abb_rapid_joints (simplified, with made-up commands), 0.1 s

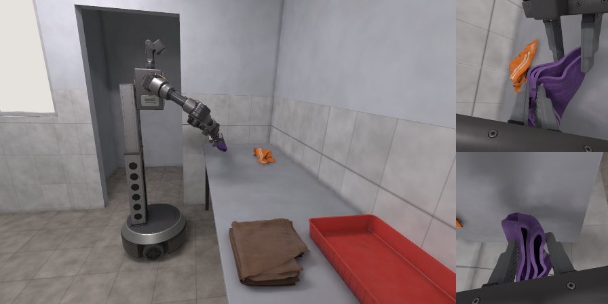R joints 62 33 -103 90 -14 -9 47, 555 -78 148, 33 65 -68, -94 23 -24, 39. L joints 57 18 -114 99 36 -57 -17, 558 -15 213, 80 -40 -44, -47 5 -88, 9. Torso joints 935. Base. Camera 186 -1798 638, 25 92 -30, 97 -24 4
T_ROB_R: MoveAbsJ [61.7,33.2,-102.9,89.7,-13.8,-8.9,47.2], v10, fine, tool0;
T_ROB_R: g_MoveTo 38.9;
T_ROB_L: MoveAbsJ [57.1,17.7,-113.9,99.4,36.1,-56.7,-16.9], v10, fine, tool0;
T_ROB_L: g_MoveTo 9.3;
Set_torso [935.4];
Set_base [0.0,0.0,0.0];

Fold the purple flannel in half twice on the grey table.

T_ROB_R: MoveAbsJ [61.9,33.6,-102.8,90.1,-14.0,-8.9,47.3], v30, fine, tool0;
T_ROB_L: MoveAbsJ [57.1,17.6,-114.1,99.3,36.7,-56.6,-17.3], v10, fine, tool0;
T_ROB_L: g_MoveTo 4.7;
Set_base [0.1,0.0,0.0];
